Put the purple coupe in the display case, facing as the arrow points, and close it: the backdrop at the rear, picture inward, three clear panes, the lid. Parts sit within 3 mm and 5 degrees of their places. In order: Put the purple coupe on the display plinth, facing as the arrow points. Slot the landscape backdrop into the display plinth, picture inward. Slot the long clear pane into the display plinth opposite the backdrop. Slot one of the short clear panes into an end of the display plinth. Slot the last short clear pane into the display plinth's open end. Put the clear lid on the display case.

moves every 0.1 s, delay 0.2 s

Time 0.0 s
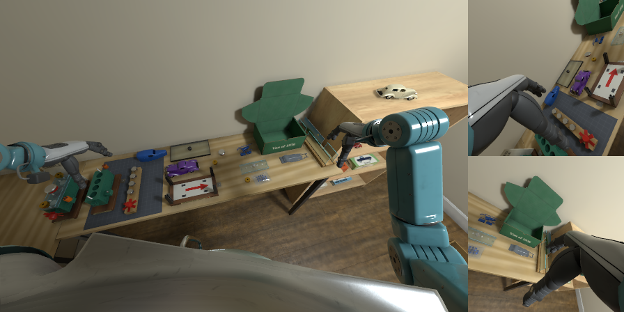C553 R583601333500600500515500599096t515488623i521606624m504606625e595597254 L391603318500600500485500401096t515512623i521394624m504394625e386591233 E508553

hold
L503503504500499500500t500494501i500506501m500506500
L508508509500497500500t500489501i500511501m500512500
L515516518500495500500t500492501i500509501m500512500
L523524526500493500500t500494500m500505500
L528528531500492500500t500499500
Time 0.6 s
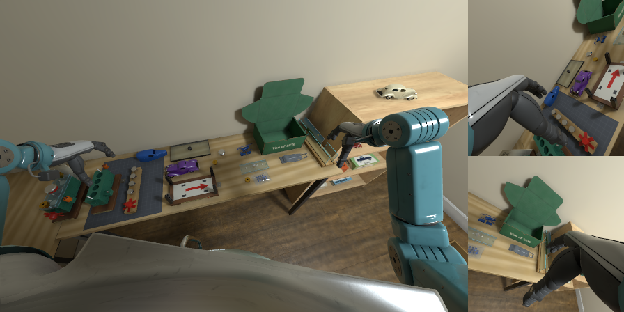C553 R583601333500600500515500599096t515488623i521606624m504606625e595597254 L393606321500600500488500401087t515504624i521403626m504402625e386591234 E508553

L529530533501491500500t500491501i500506501m500502500
L529530533501491500500t500497500i500502500
L529530533500491500500t500494500i500502500m500502500
L529530533500491500500t500487500i500507500m500505500
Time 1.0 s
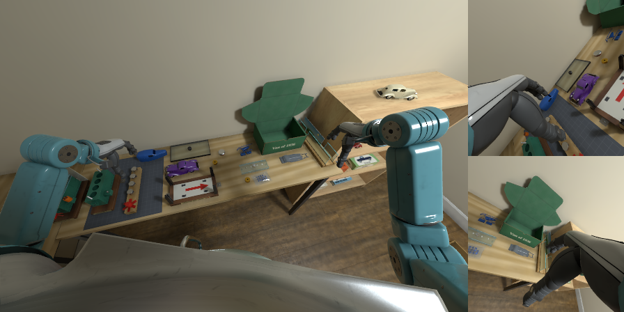C553 R583601333500600500515500599096t515488623i521606624m504606625e595597254 L405618334500600500500500400078t515499625i521407626m504406625e390596243 E508553

L529530533501491500500t500499500i500499500m500501500e533517527
L529530533501491500500t500504500i500499500e536516526
L529530533501491500500
L527531531500492500500i500499499
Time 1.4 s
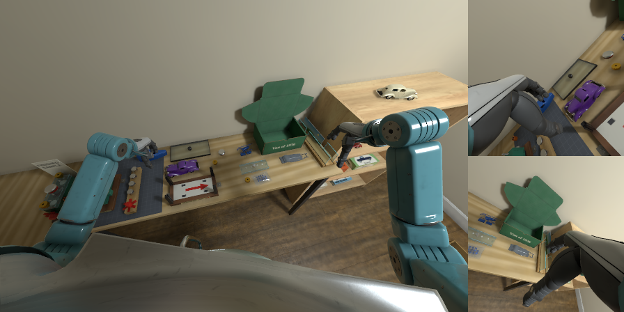C553 R583601333500600500515500599096t515488623i521606624m504606625e595597254 L418631348500600500514500401067t515491625i521410626m504409625e402603255 E508553

L525532528500493500500
L519533521501494500500
L512535513501496500500
L505533506
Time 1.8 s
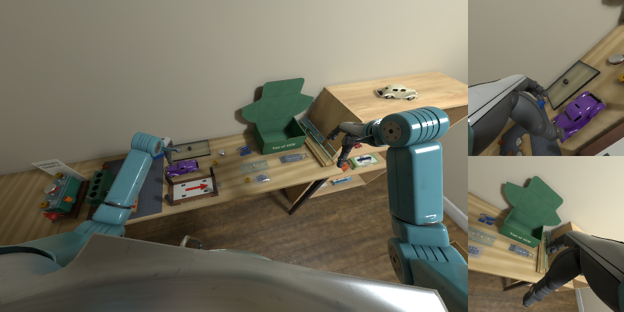C553 R583601333500600500515500599096t515488623i521606624m504606625e595597254 L429644360500600499525499403075t515498625i521408625m504408625e416606266 E508553

L501526502
L500516500
L500507499
hold
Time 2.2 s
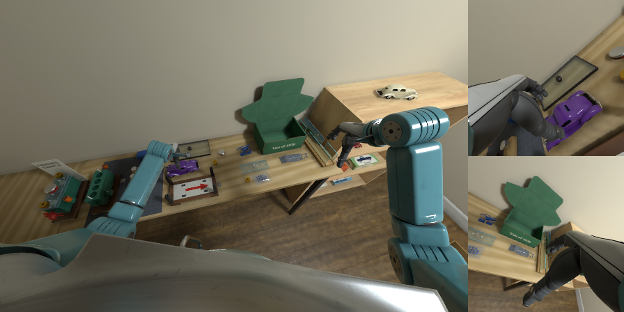C553 R583601333500600500515500599096t515488623i521606624m504606625e595597254 L431656363500600500527500404075t515498625i521408625m504408625e422607268 E508553

hold
hold
L499511500500499500500t500498500i500505500m500503500
L499522500t500497500i500506500m500505500
L500526501i500506500
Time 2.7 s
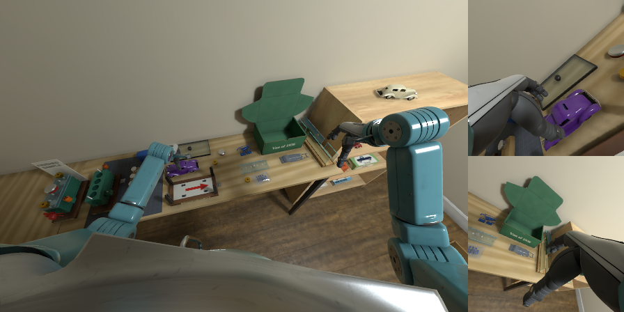C553 R583601333500600500515500599096t515488623i521606624m504606625e595597254 L431657363500600500527500404075t515498625i521408625m504408625e422607268 E508553

L500524501t500497500i500506500m500505500
L500517500t500497500i500506500m500505500
L500510499t500497500i500506500m500505500
Lt500497500i500505500m500505500
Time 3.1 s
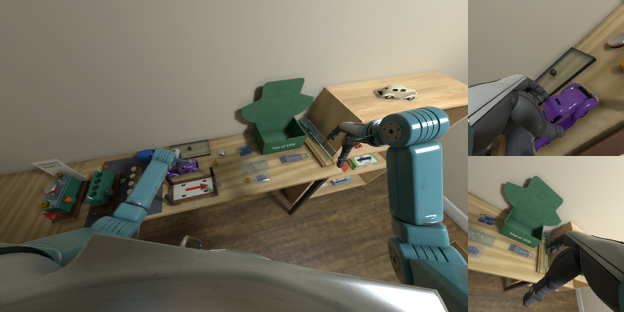C553 R583601333500600500515500599096t515488623i521606624m504606625e595597254 L431667363500600500528500404067t515495625i521414625m504413625e424608269 E508553

L500501500t500497500i500505500m500505500
Lt500496500i500505500m500505500
Li500505500m500505500
Lt500496500i500504500m500505500
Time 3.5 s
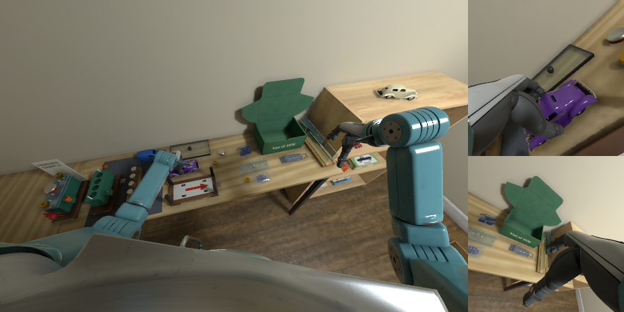C553 R583601333500600500515500599096t515488623i521606624m504606625e595597254 L431670363500600500528500404057t515492625i521421625m504419625e425608269 E508553

Lt500496500i500504500m500505500
Lt500496500i500504500m500505500
Lt500501500i500499500m500505500
Lm500505500
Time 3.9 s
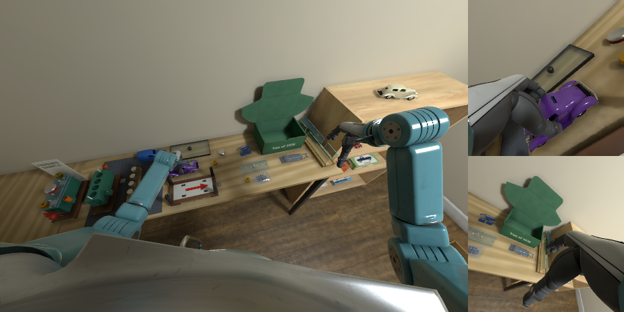C553 R583601333500600500515500599096t515488623i521606624m504606625e595597254 L431670363500600500528500404048t515488625i521426625m504425625e425608269 E508553

Lt500496500i500502500m500501500
Lt500488499i500507499m500501499
Lt501481497i500511498m500503498
Lt501482497m500505498
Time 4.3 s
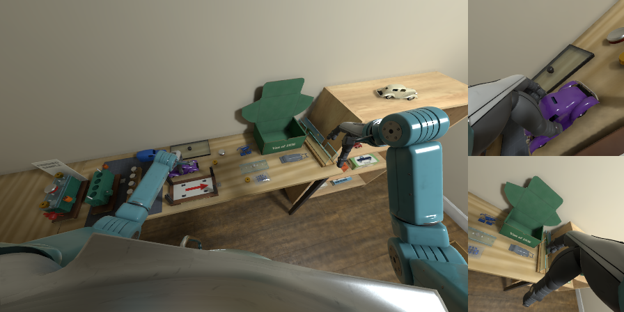C553 R583601333500600500515500599096t515488623i521606624m504606625e595597254 L431670363500600500528500404048t515490625i521425625m504429626e425608269 E508553

Lt501482497i499512498m500507498
Lt501483498
hold
L500498500
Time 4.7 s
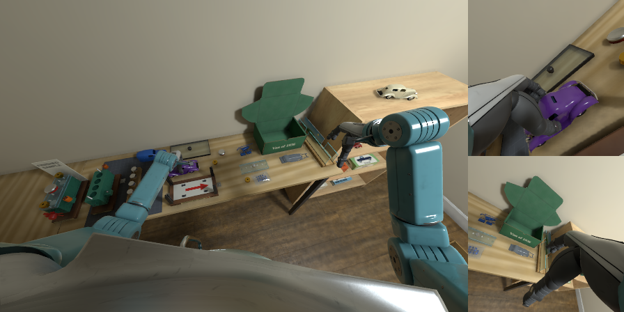C553 R583601333500600500515500599096t515488623i521606624m504606625e595597254 L431670363500600500528500404044t515486624i521427625m504428625e425608269 E508553

L500490500
L500481500
L500476500
L500476500
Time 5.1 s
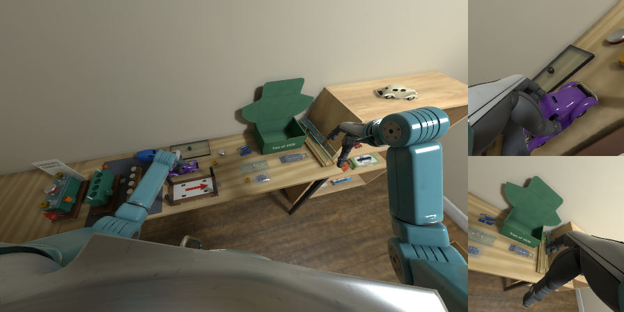C553 R583601333500600500515500599096t515488623i521606624m504606625e595597254 L431668363500600500528500404044t515487624i521427625m504429625e425608269 E508553

L500481500
L500488500
L500494500
hold
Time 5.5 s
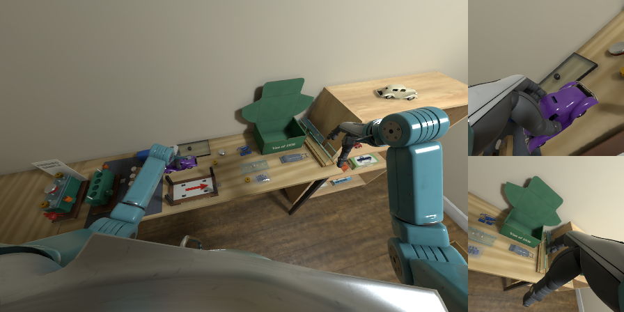C553 R583601333500600500515500599096t515488623i521606624m504606625e595597254 L431659363500600500528500404044t515487624i521428625m504429625e423608268 E508553

hold
hold
L500489500
L500477500500501500500
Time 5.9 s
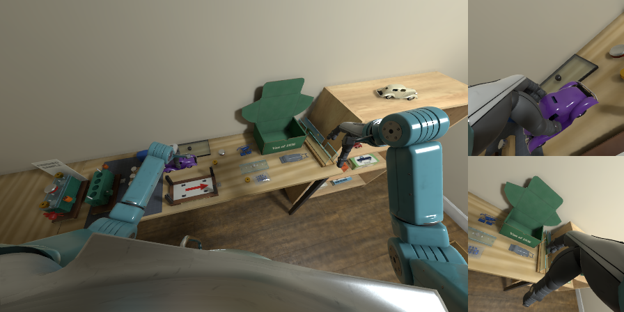C553 R583601333500600500515500599096t515488623i521606624m504606625e595597254 L431657363500600500528500404044t515487624i521428625m504429625e423608268 E508553

L501463499500505500500
L502457497500510500500
L503468495500514500500
L504485494500518499500
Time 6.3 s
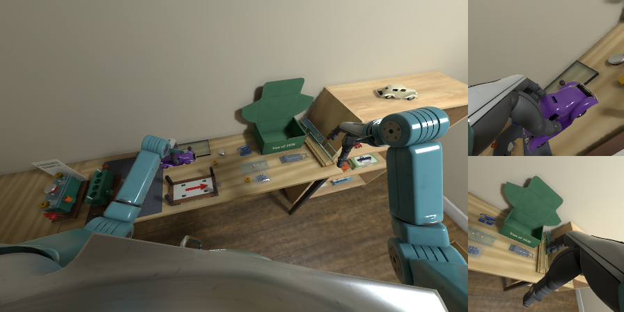C553 R583601333500600500515500599096t515488623i521606624m504606625e595597254 L431646363500600500523500403044t515487624i521428625m504429625e421607268 E508553

L504496494500520499500
L504499494500519500500
L504500493499519500500
L504500493500520500500
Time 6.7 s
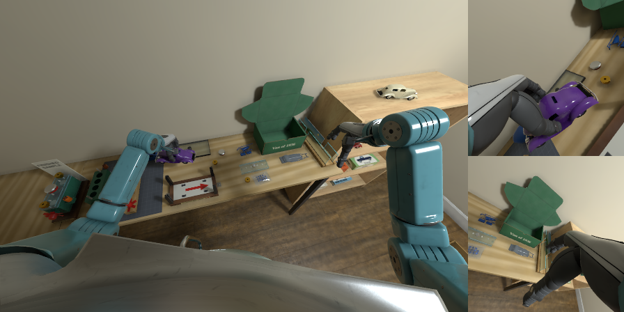C553 R583601333500600500515500599096t515488623i521606624m504606625e595597254 L433639360500600501497501400044t515487624i521428625m504429625e413605267 E508553

L504500494500520500500
L504500494500519500500
L504499494500519499500
L504499493500519499500
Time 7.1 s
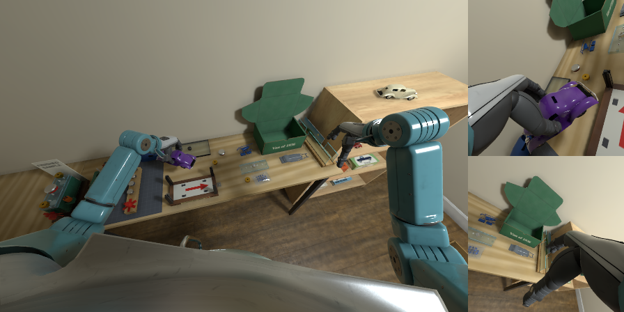C553 R583601333500600500515500599096t515488623i521606624m504606625e595597254 L434639357500600500468500405044t515487624i521428625m504429625e406602267 E508553

L504500494500519500500
L504500494499519500500
L504500494499520500500
L504500493500520500500
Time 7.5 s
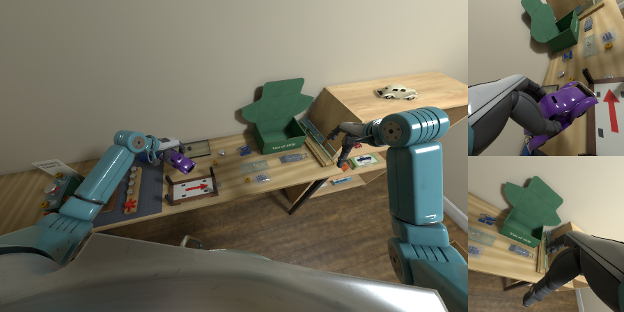C553 R583601333500600500515500599096t515488623i521606624m504606625e595597254 L436640354500600500443500418044t515487624i521428625m504429625e400598268 E508553

L505499493500519500500
L504499494500519500500
L504500494500520500500
L504500494500520500500
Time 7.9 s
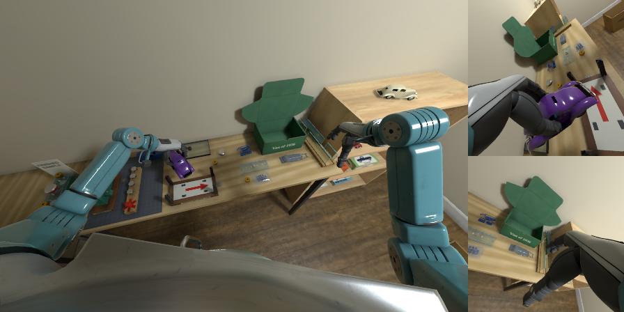C553 R583601333500600500515500599096t515488623i521606624m504606625e595597254 L438639352500600500421500438044t515487624i521428625m504429625e397595270 E508553

L504500494500519500500
L504500493499519500500
L504500493499519500500
L504500494500519500500
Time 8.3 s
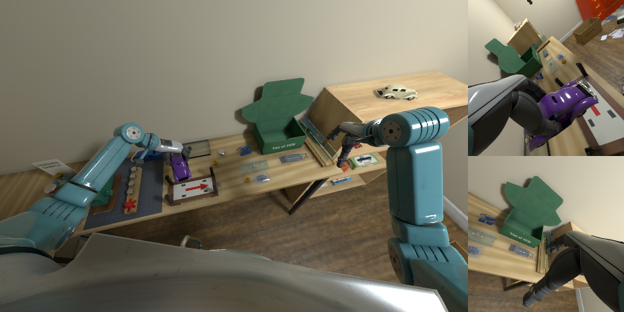C553 R583601333500600500515500599096t515488623i521606624m504606625e595597254 L440639349500600500407500464044t515487624i521428625m504429625e397593274 E508553

L505500494500520500500
L505499494500520500500
L504499493500519500500
L504500493500519500500
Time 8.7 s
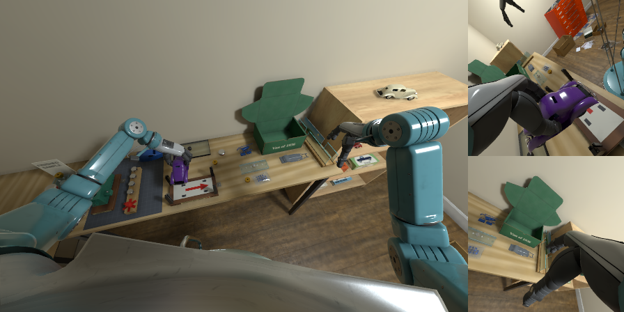C553 R583601333500600500515500599096t515488623i521606624m504606625e595597254 L442640346500600500400500493044t515487624i521428625m504429625e399591279 E508553

L505500494499519500500
L505500494499519500500
L504499494500519500500
L504500493500520500500
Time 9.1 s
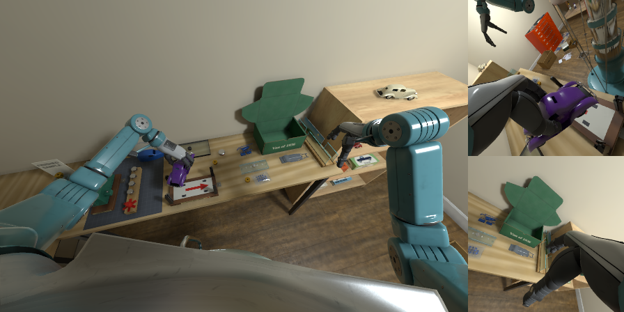C553 R583601333500600500515500599096t515488623i521606624m504606625e595597254 L444639343500600500402500521044t515487624i521428625m504429625e401589284 E508553

L504500493500520500500
L504500494500519500500t500482497m500505499
L504499494500519500500
L504499494500519500500
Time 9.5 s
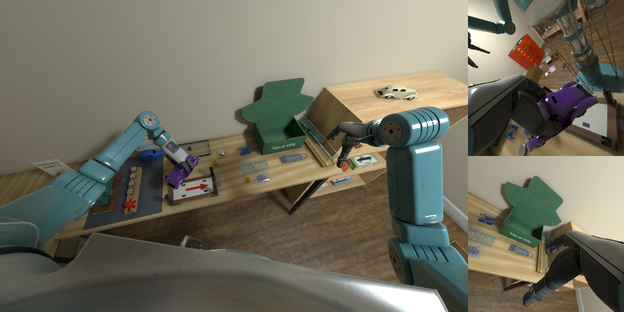C553 R583601333500600500515500599096t515488623i521606624m504606625e595597254 L445639340500600500413500549044t515487624i521428625m504429625e405588289 E508553

L505500494500519500500
L505500494500519501500e507494510
L504500494500519501500e504491510
L504500493500520500500e503490510
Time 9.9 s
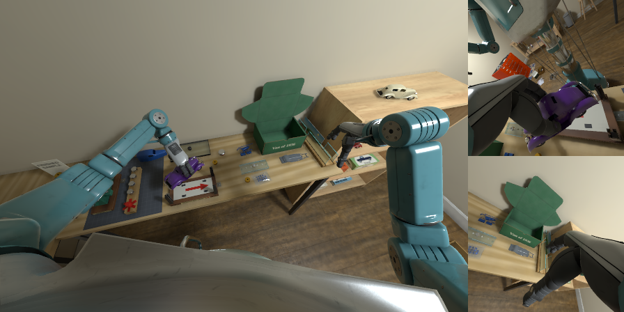C553 R583601333500600500515500599096t515488623i521606624m504606625e595597254 L447640338500600500430500572044t514486624i521427626m504428625e408586293 E508553

L504500493500520500500e502489511
L504499494500519500500e502489511
L504500494499519500500e504491509
L504504494499518500500e505492509
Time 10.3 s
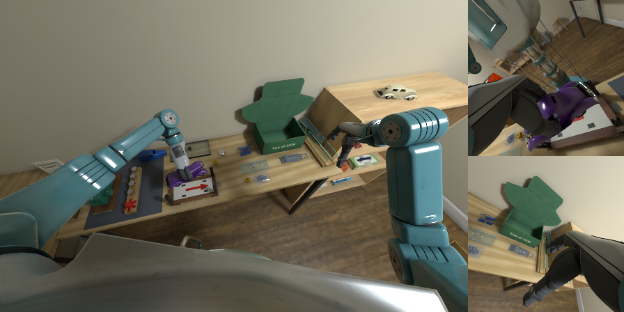C553 R583601333500600500515500599096t515488623i521606624m504606625e595597254 L449640335500600500454500589044t514486624i521427626m504428625e410582297 E508553

L503517496500512500500e508498505
L501530498500506500500e512505501
L501535498
L500534500
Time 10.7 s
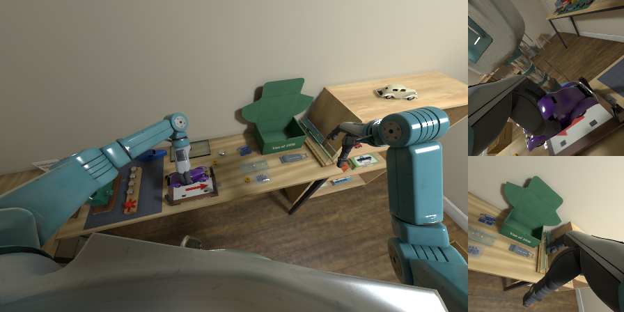C553 R583601333500600500515500599096t515488623i521606624m504606625e595597254 L450645333500600500475500597044t514486624i521427626m504428625e412579301 E508553

L500528500
L500521500t502483498i500512497m500506498
L500512500
L500506500
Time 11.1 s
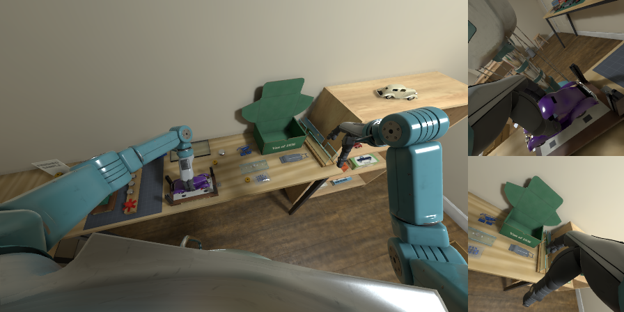C553 R583601333500600500515500599096t515488623i521606624m504606625e595597254 L450658332500600499476501597044t514486624i521427626m504428625e419583300 E508553

hold
hold
hold
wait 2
L500506501
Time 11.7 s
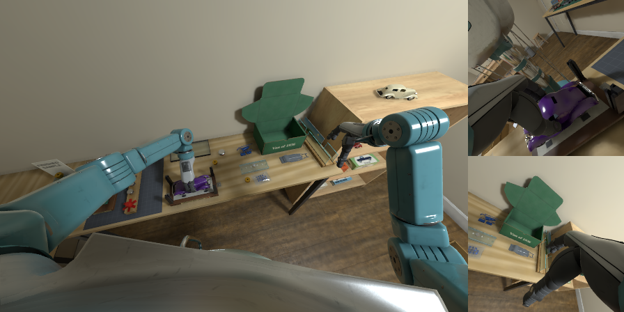C553 R583601333500600500515500599096t515488623i521606624m504606625e595597254 L450661333500600499476500597044t515487624i521428625m504429625e421584301 E508553

L500512501500499500500
L501512501
L501509500
hold
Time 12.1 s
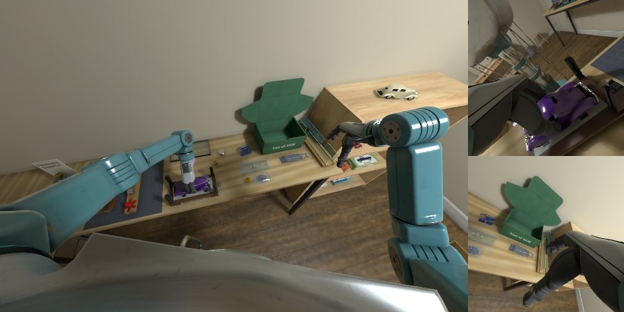C553 R583601333500600500515500599096t515488623i521606624m504606625e595597254 L450664333500600499475501597044t515487624i521428625m504429625e424584301 E508553

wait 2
Lt501491499i500506499m500503499
Lt500499500i500501500m500501500
Lt500501500i500499500m500499500
Lt500501500i500498500m500498500
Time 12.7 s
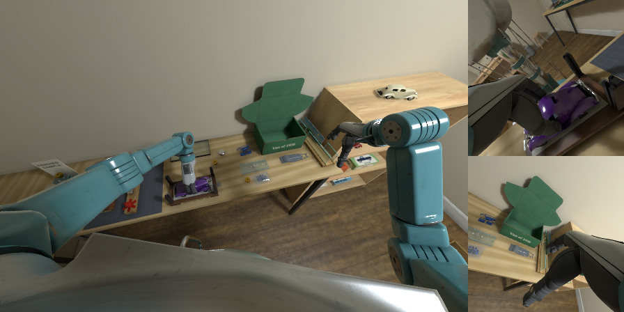C553 R583601333500600500515500599096t515488623i521606624m504606625e595597254 L450665333500600499475500597045t515488624i521427625m504428625e426585301 E508553

Lt500501500i500497500m500497500
Lt500502500i500497500m500497500
Lt500507500i500490500m500489500
Lt500507500i500488500m500487500
Lt500504500
Lt501500500
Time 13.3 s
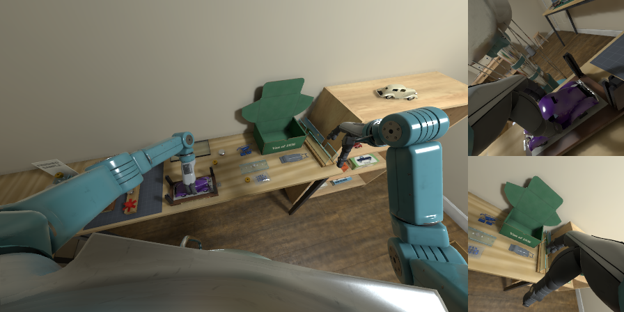C553 R583601333500600500515500599096t515488623i521606624m504606625e595597254 L450665333500600499475500597053t515491624i521422625m504423625e426585301 E508553

hold
hold
R502501495500499500500 L500497500t500499500
R506503486500496500500 L500490500
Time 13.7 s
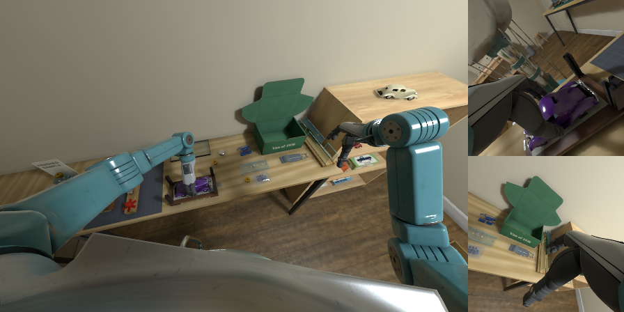C553 R583601333500600500515500599096t515488623i521606624m504606625e595597254 L450665333500600499475500597067t515494624i521413625m504413625e426585301 E508553

R511506474500493500500 L500479500
R516510461500490500500 L500469499
R520512453500487500500 L502461500500499500500
R521512450500486500500 L505455500500496500500
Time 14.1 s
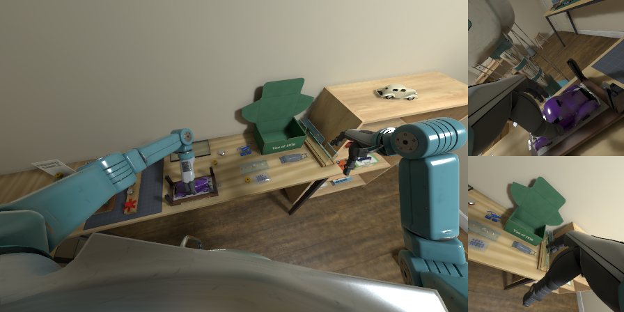C553 R587603324500600500508500600096t515488623i521606624m504606625e598598248 L450659333500600500475500597066t515494624i521413625m504413625e422584300 E508553

R521512451500486500500e507498442 L509451500500493500500
R521512451499487500500e500497444 L514451499500489500500e484486502
R521512451499487500500e496494446 L518452500500486499500e485481506
R521512450499487500500e493493448 L520453500499485499500e489482506
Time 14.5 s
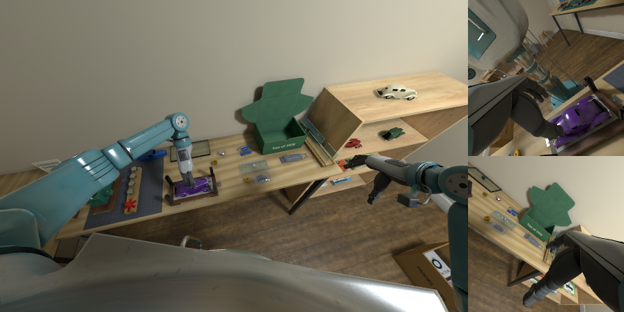C553 R595608303500600501487499599096t515488623i521606624m504606625e603599223 L453639333499600500468499595066t515494624i521413625m504413625e412580300 E508553

R521513450499486500500e489492453 L521453499499485500500
R521513451499486500500e487491458 L521453500500484500500
R521512451499487500500e487490463 L521453500500484499500
R521512451499487500500e487490467 L521453500499484499500
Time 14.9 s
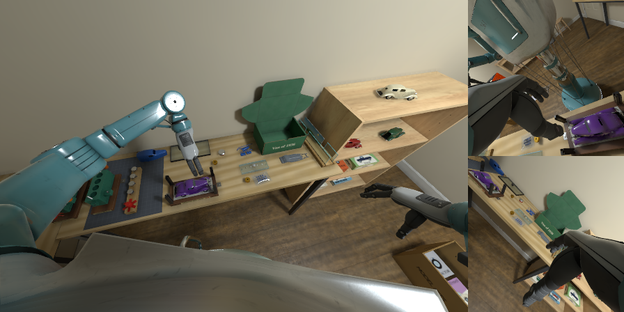C553 R604613282500600500467500594096t515488623i521606624m504606625e599596200 L462619332499600500448499585066t515494624i521413625m504413625e407573302 E508553

R518511457499488500500 L521453500499484500500
R513508468500491500500 L521454500500484500500
R508505481500495500500 L518460499500486500500
L513471500500490500500
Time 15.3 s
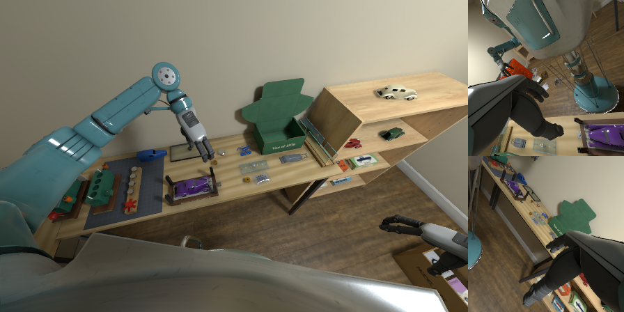C553 R612618262500600501451499587096t515488623i521606624m504606625e594592186 L471598332500600500429499570066t515494624i521413625m504413625e407568305 E508553

R501501499 L508483500500494499500
L504493500
hold
hold
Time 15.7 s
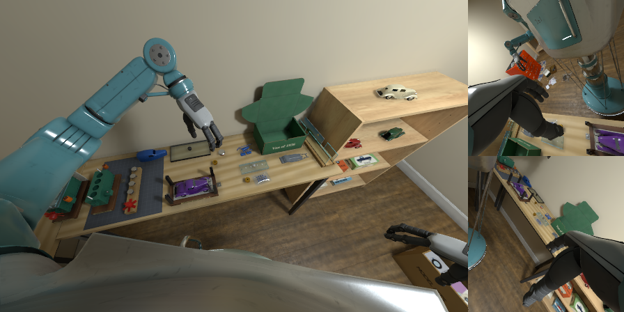C553 R613618259499600501448499586096t515488623i521606624m504606625e592591183 L476587332500600501420500560066t515494624i521413625m504413625e408564307 E508553

hold
B502496501
B504490503
B507483505
B511476507
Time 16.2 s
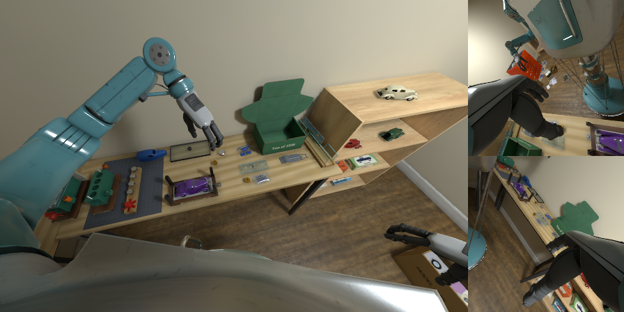C553 R614618259500600500448500586096t515488623i521606624m504606625e592591183 L476587332501600501420500560066t515494624i521413625m504413625e409564308 E508553

B514469509
B516463511
B518457512
B521453513
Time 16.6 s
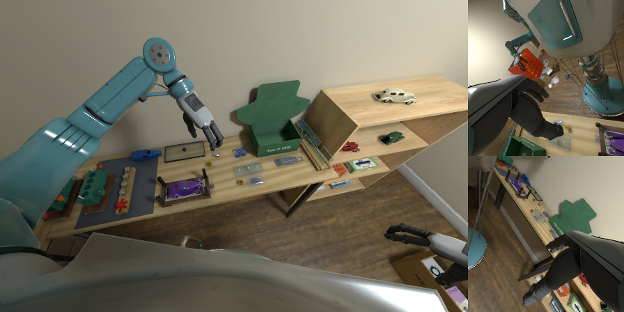C553 R613618259500600500448500586096t515488623i521606624m504606625e590591182 L476587332501600501420500560066t515494624i521413625m504413625e407564307 E508553

B523449515
B525445516
B526442517
B527439517
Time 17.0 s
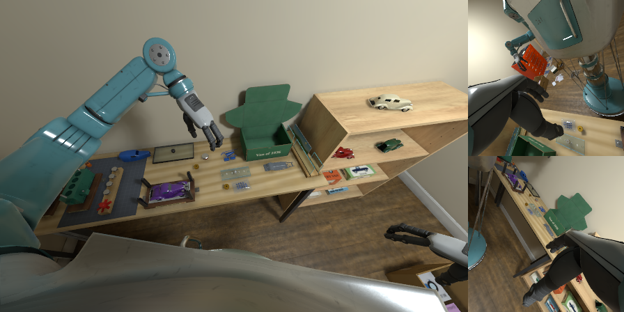C553 R613618259500600500448500586096t515488623i521606624m504606625e589591182 L476587332500600501420500560066t515494624i521413625m504413625e406564307 E508553

B527438518
B528437518
B528438518
B527439518
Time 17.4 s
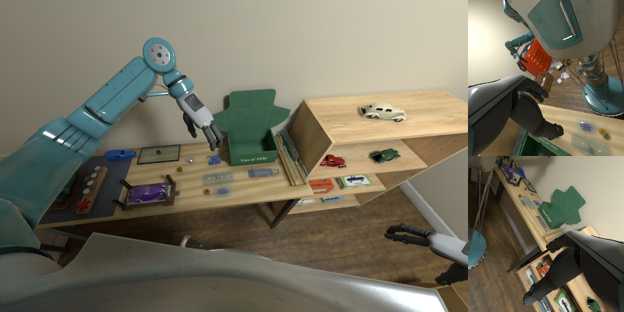C553 R613619259500600500448499586096t515488623i521606624m504606625e588591182 L476587332500600501420500560066t515494624i521413625m504413625e405564307 E508553

B527440518
B526442517
B524446515
B522450514
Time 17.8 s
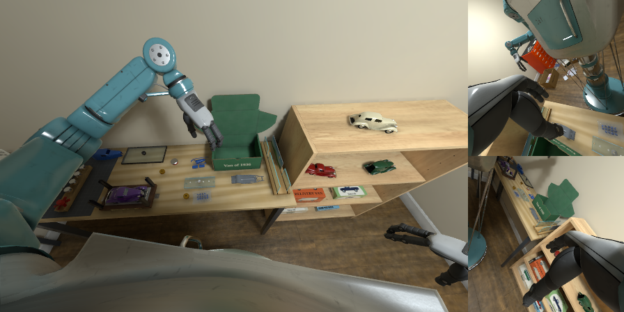C553 R613618259500600500448499586096t515488623i521606624m504606625e588591182 L476587332500600501420500560066t515494624i521413625m504413625e405564307 E508553

B520454514
B518459512
L499500500 B516465510
B513471508
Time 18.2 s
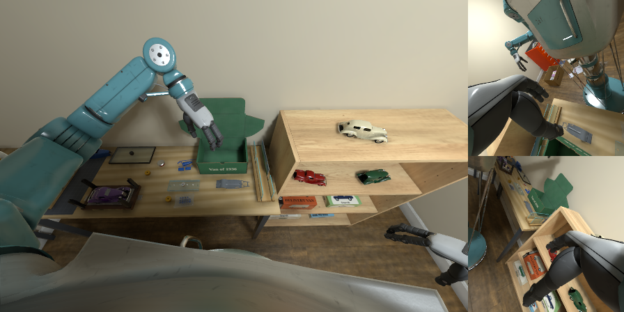C553 R613619259499600500448499586096t515488623i521606624m504606625e589591182 L476587332500600501420500560066t515494624i521413625m504413625e406564307 E508553

B510477507
B506484505
B503491502
hold
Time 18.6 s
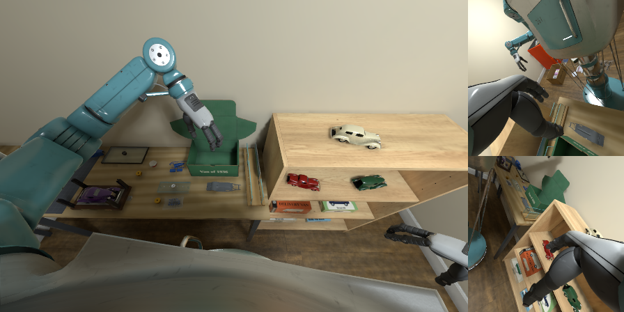C553 R613619259499600500448499586096t515488623i521606624m504606625e591591183 L476587332500600501420500560066t515494624i521413625m504413625e407564307 E508553

hold
hold
hold
hold
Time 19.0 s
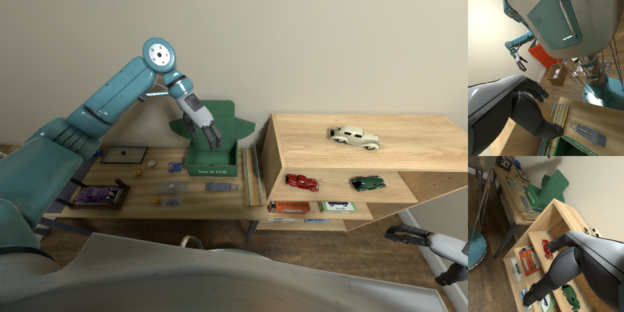C553 R613618259500600500448499586096t515488623i521606624m504606625e593591183 L476587332500600501420500560066t515494624i521413625m504413625e409564307 E508553

R500501500 L500501500
R500504500e501502498 L500505500e502507500
R500510500e503506497 L500511500e503516501
R500516500e503511497 L500516500e503523501
